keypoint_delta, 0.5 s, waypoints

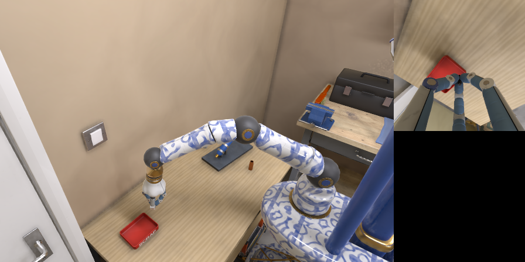R -162 860 661, -9 100 0, 87 8 -49, 3, tips 0 -9 146, 8 5 146, -9 4 146. Base. Camera 977, 1 60 80, 100 -1 0

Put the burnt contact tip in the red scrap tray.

R456553446497499494492499503t500510495i487494492m513492491 B500500500
